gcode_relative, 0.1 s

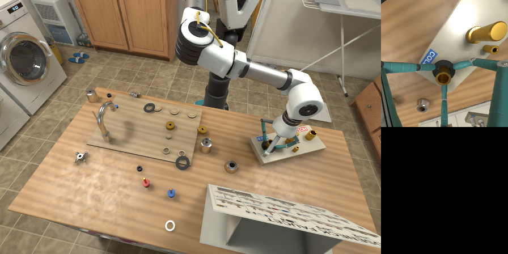R 609 -77 21, -1 0 -100, 100 7 -1, 46, tips 0 -30 170, 26 14 171, -25 14 171. Base. Camera 864 -537 698, -54 23 -81, 32 95 5

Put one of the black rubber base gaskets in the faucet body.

G91 G1 X0.1 Y0.1 Z1.9 A0.0 B0.0 C0.0 S48.2
M100 (thumb) 0.0 -1.0 3.0
M100 (index) 0.9 1.0 2.8
M100 (middle) -1.2 0.8 3.0
